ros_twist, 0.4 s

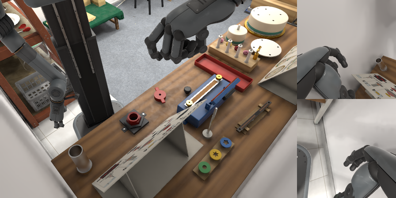R 96 -217 642, -47 5 -88, 69 -61 -40, 66, tips 16 5 124, 27 88 125, 6 88 125, -13 40 67. L 666 79 1335, -1 -11 -99, 11 99 -11, 33, tips 17 -12 111, 27 -81 112, 6 -43 75, -13 -40 67. Base. Camera 940 -134 1621, -56 30 -77, 50 87 -2

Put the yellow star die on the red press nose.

right_twist: {linear: {x: -0.001, y: -0.001, z: -0.002}, angular: {x: 0.00, y: 0.00, z: 0.00}}
right_gripper: {position: 0.067}
right_thumb: {thumb_x: 0.000, thumb_y: 0.000, thumb_z: 0.000}
right_index: {index_x: 0.000, index_y: 0.000, index_z: 0.000}
right_middle: {middle_x: 0.000, middle_y: 0.000, middle_z: 0.000}
right_ring: {ring_x: 0.000, ring_y: 0.000, ring_z: 0.000}
left_twist: {linear: {x: 0.003, y: -0.016, z: -0.006}, angular: {x: 0.21, y: -0.02, z: -0.06}}
left_gripper: {position: 0.034}
left_thumb: {thumb_x: 0.000, thumb_y: 0.000, thumb_z: 0.000}
left_index: {index_x: 0.000, index_y: 0.000, index_z: 0.000}
left_middle: {middle_x: 0.000, middle_y: 0.000, middle_z: 0.000}
left_ring: {ring_x: 0.000, ring_y: 0.000, ring_z: 0.000}
cmd_vel: {linear: {x: 0.000, y: 0.000}, angular: {z: 0.000}}
